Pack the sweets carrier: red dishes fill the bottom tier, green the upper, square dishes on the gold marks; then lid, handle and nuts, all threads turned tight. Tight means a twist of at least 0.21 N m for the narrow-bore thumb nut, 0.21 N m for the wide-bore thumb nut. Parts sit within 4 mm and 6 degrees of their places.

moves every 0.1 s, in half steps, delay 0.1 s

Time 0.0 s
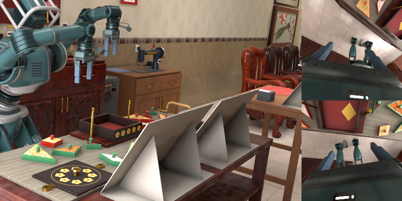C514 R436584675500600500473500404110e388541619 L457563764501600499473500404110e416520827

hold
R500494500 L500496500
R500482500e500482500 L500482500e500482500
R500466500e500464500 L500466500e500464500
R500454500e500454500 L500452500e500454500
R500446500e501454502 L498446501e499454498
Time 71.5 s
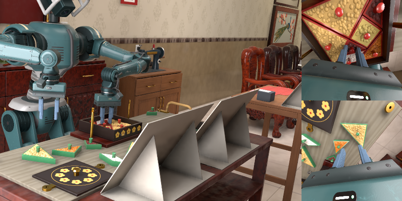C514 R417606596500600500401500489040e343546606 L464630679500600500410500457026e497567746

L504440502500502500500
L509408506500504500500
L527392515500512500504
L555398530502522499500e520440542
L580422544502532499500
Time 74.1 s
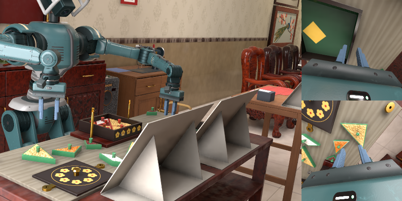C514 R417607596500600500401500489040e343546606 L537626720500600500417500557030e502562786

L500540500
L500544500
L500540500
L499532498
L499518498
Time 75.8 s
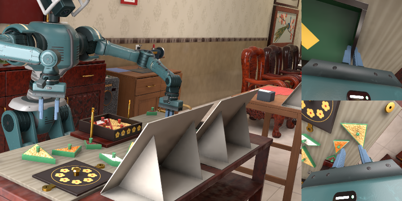C514 R417607596500600500401500489040e343546606 L537637720500600500418500557008e502566784

L502414499
L500384500e505450514
L500366497e504442512
L492370496e504448502
L464394486e502460503
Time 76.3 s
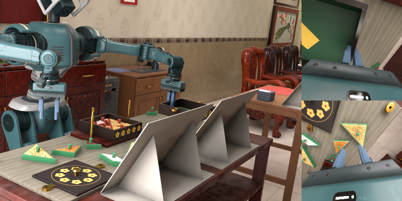C514 R417607596500600500401500489040e343545606 L537607720499600500418499557008e503554787

L428424474
L399460463
L382486456
L373500454
L373500454500500500500e503496466
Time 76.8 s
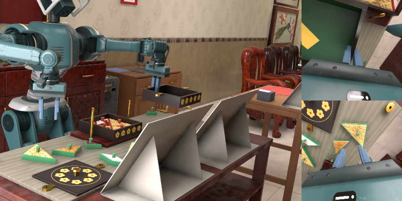C514 R417607596500600500401500489040e343546606 L514597711500600500418500557008e503551785

L370500454e503494449
L369500452e501494436
L374500451
L375498453
L373498454
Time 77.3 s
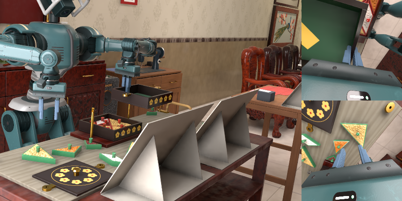C514 R417607596500600500401500489040e343546606 L479597698500600501418499557008e504550771

L376504455
L395526461
L418548469
L454554483
L483544493
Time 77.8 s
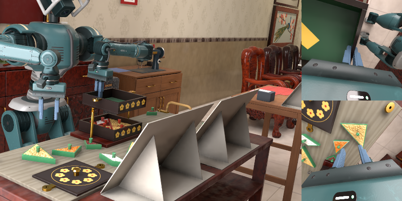C514 R417607596500600500401500489040e343546606 L451604688499600501418499557008e499553748

L497526500
hold
hold
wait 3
L500498500498500497500
hold
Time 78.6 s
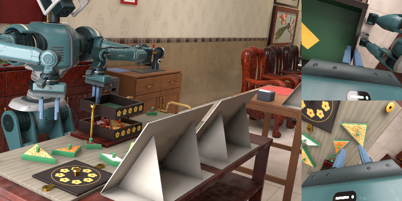C514 R417607596500600500401500489040e343546606 L451609688499600501418499557008e498556746

hold
hold
L502502499
L502506499
L502510499
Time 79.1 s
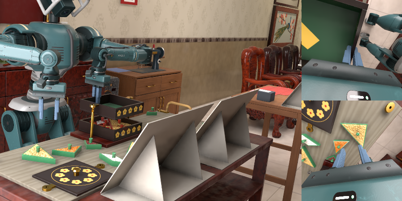C514 R417607596500600500401500489040e343546606 L451610688500600500418500557008e498556746

L500510500
L500508500
L500506500
hold
hold
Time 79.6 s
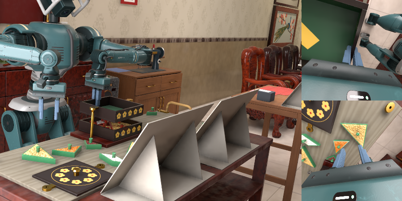C514 R417607596500600500401500489040e343546606 L451612688500600500418500557008e498558746

hold
L500510500e500498500
L500522500e501502502
L500530500
L500532500
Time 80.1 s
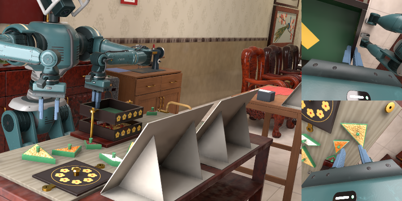C514 R417607596500600500401500489040e343546606 L451616688500600500418500557008e498558746

L500526500
L500516500
hold
L500500500
hold
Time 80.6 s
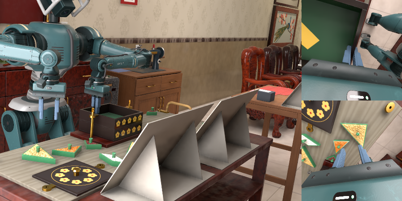C514 R417607596500600500401500489040e343546606 L451621688500600499418501557008e498562746

hold
L500500500501500502516
hold
hold
hold
hold
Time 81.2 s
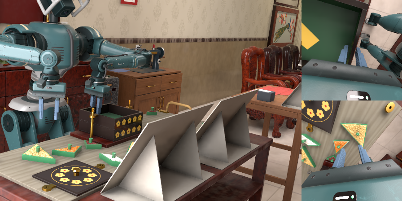C514 R417607596500600500401500489040e343546606 L451621688500600500418500557024e498562746

hold
R511500502500500500492 L500490500
R528500509e528486495 L500472500
R559500518497500500500 L510450508
R593500528496498501500 L525432519
R617500538496496501500 L550438541500500500516
